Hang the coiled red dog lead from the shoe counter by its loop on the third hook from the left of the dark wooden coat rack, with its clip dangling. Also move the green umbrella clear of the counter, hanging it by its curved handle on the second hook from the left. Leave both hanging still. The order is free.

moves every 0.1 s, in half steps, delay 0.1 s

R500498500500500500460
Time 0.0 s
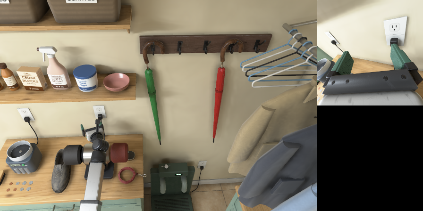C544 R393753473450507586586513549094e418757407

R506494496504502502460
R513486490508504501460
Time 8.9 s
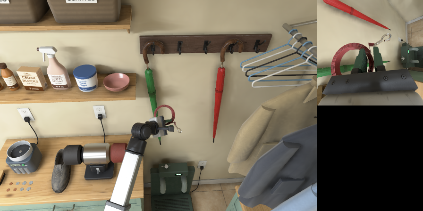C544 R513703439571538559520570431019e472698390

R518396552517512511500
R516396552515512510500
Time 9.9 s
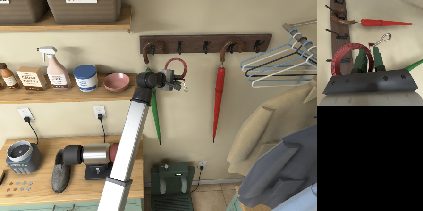C544 R521653464576536553492587452019e479650419

R511438531510508506500
R508456523507506503500
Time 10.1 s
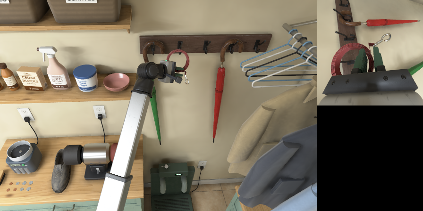C544 R523646467577536552489589455019e480644423

R503470514506504502500
hold
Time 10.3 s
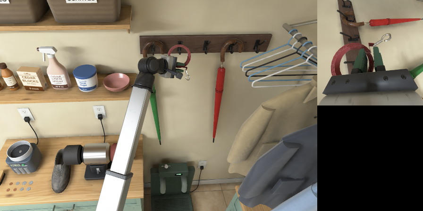C544 R523643469578536552487589457019e480641425

hold
hold
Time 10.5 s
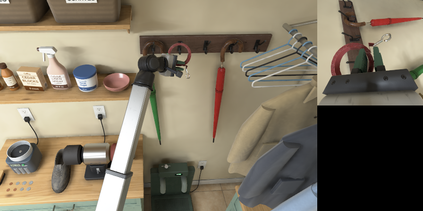C544 R523643469578536552487590458019e480641425

R500498500
R502498501
R516498502499500502500
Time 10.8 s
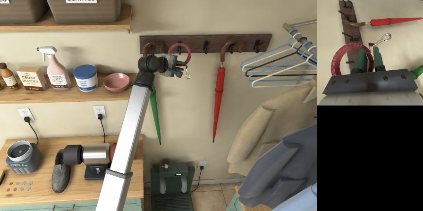C544 R523643469578536552487590458019e480641425

R536498508500502504500
R560498512499504508500
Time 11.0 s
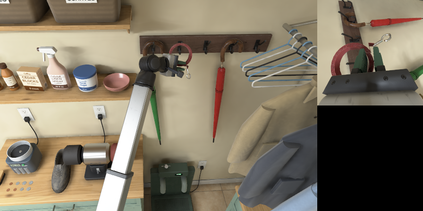C544 R527643470577537551486589457019e484640426

R578498516499506513500
R596498518498506514500
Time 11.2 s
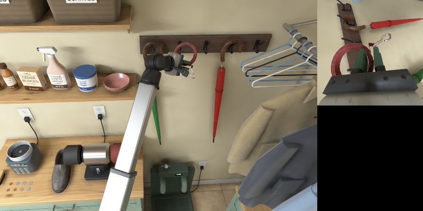C544 R534643471577540550481588457019e491639428

R606500521500508515500
R609500525500508515500
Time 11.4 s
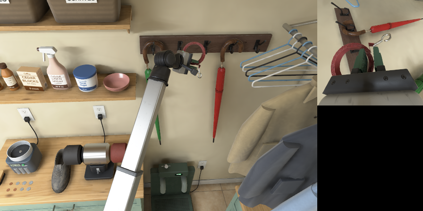C544 R545643473576545548475587457019e501637432

R602498531500506515500
R572496546500504511500
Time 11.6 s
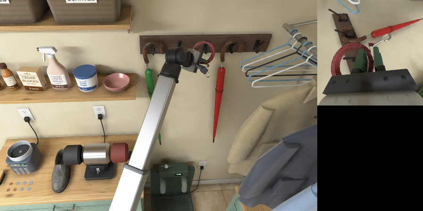C544 R556643477574549546470586458019e512634436

R536496564
R507502574499502502500
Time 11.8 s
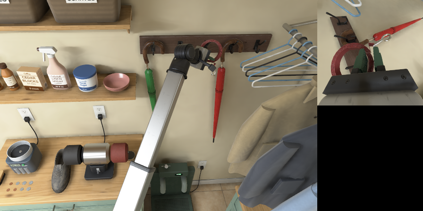C544 R560643483573551545467585458019e516633442

R498512568
R496522559504500500500
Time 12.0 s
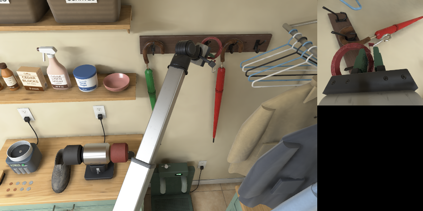C544 R561644490573552544466584458019e517634450

R496528548512500498500
R495526535515500500500
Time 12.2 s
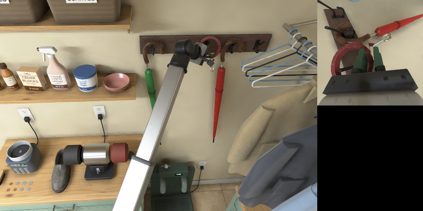C544 R561647495574550546467586461019e517637453

R493524527517500500500
R495522524517500500500
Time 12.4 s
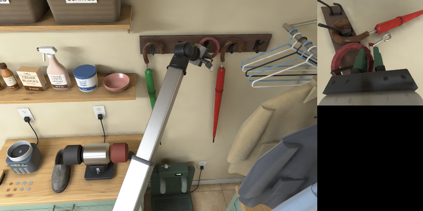C544 R560650498573547549466588466019e517641455

R495522522517500500500
R496518520515500500500
